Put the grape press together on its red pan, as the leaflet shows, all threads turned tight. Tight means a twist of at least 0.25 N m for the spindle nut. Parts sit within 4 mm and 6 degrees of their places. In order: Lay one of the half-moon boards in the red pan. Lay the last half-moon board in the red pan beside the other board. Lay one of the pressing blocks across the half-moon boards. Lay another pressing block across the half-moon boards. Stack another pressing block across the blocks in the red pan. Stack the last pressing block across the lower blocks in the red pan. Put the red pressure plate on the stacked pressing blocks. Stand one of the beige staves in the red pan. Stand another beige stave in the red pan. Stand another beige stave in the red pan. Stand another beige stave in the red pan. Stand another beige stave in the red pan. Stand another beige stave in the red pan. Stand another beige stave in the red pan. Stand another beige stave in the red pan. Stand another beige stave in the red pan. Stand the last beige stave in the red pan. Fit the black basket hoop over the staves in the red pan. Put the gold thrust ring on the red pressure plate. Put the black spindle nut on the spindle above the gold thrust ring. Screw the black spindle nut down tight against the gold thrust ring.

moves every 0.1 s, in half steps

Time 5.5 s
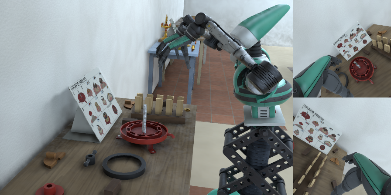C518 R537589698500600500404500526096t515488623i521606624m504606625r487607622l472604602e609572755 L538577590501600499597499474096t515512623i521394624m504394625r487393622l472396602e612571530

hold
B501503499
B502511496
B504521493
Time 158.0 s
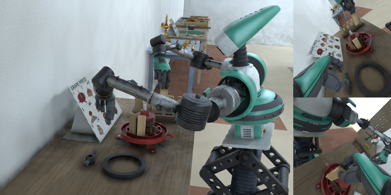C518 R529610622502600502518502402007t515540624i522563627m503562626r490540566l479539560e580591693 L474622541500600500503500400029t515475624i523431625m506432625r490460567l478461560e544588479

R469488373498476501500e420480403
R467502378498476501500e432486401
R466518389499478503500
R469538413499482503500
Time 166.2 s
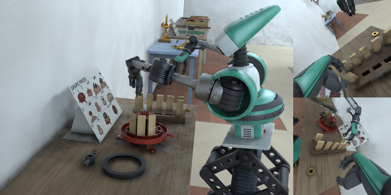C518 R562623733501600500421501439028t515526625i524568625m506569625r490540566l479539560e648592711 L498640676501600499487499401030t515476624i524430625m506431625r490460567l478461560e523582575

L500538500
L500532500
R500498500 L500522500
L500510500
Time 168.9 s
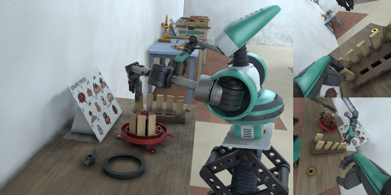C518 R562623733501600500421501439028t515526625i524568625m506569625r490540566l479539560e648592711 L498646676501600499487500401008t516460624i522437627m503438626r490460567l478461560e522586576

Li499505499
hold
hold
L500472500
L499444498
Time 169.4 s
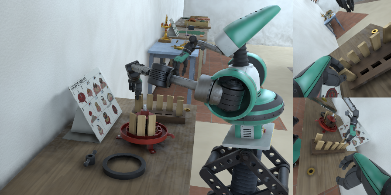C518 R561623733502600500421501439028t515526625i524568625m506569625r490540566l479539560e648592711 L498642676501600499487500401008t515460624i521437627m503438626r490460567l478461560e522585575

L500436494500496500500e502460487
L500444483500488500500e496452476
L495452463500474500500
L492462443500460500500
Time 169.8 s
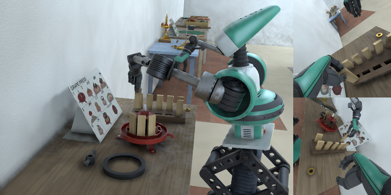C518 R562623733501600500421501439028t515526625i524568625m506569625r490540566l479539560e648592711 L497632671500600499501499400007t515459624i521436627m503438626r490460567l478461560e521575570

L491468427500450500500
L493474415500442500500e508418421
L491480412499438498500
L491486412499438498500e526430437
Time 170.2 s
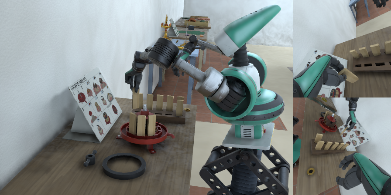C518 R562623733501600500421501439028t515526625i524568625m506569625r490540566l479539560e648592711 L495627653500600500542500409007t515459624i521436627m503438626r490460567l478461560e522558553

L490492412499438498500e521452439
L490494412499436498500e510476439
L487494411498436501500e501494438
L489496410498436501500e494508443
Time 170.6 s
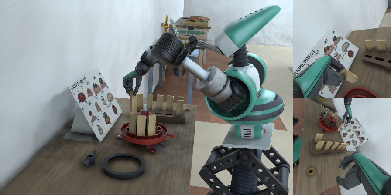C518 R561623733501600500421501439028t515526625i524568625m506569625r490540566l479539560e648592711 L493626636501600501575500434007t515459624i521436627m503438626r490460567l478461560e525551539

L490496412498438501500e502500453
L488500413497438499500e505500460
L488502413497436499500e502506463
L488506413497438499500e501508468
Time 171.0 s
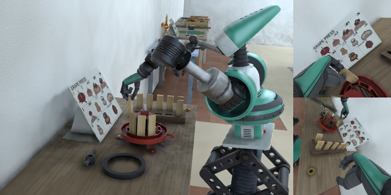C518 R562623733501600500421501439028t515526625i524568625m506569625r490540566l479539560e648592711 L491626616500600501598500479007t515459624i521436627m503438626r490460567l478461560e525552529

L489510421497444499500e494516472
L490516431496450499500e491520480
L492522450496462499500
L496528465497476499500
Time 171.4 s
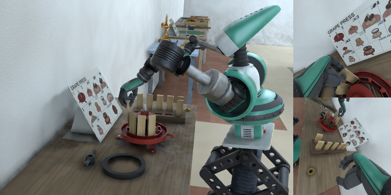C518 R562623733501600500421501439028t515526625i524568625m506569625r490540566l479539560e648592711 L489629603500600501599500510007t515459624i521436627m503438626r490460567l478461560e524555524

L498520484498488501500
hold
L500500500
hold
hold
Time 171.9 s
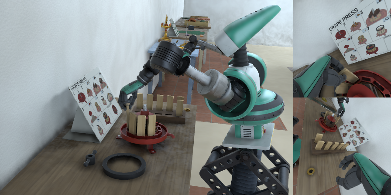C518 R562623733501600500421501439028t515526625i524568625m506569625r490540566l479539560e648592711 L489631601499600500599501514007t515459624i521436627m503438626r490460567l478461560e524556524

L504502499499504503500
L508504499501508508500e498508488
L512506498502512510500e496514484
L513506500502512510500e495516487
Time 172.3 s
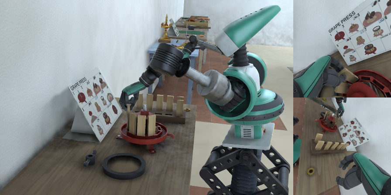C518 R562623733501600500421501439028t515526625i524568625m506569625r490540566l479539560e648592711 L490632601494600500600506507007t515459624i521436627m503438626r490460567l478461560e524557522

L508506499501508508500e497512491
L504506501
L502508499
L500510500
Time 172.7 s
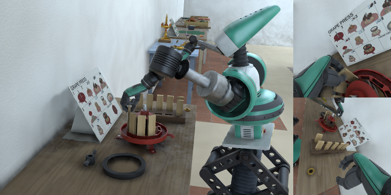C518 R561623733501600500421501439028t515526625i524568625m506569625r490540566l479539560e648592711 L491634601491600501599509505007t515459624i521436627m503438626r490460567l478461560e523559521

L500512500
L500512500
L502512499
L502510499
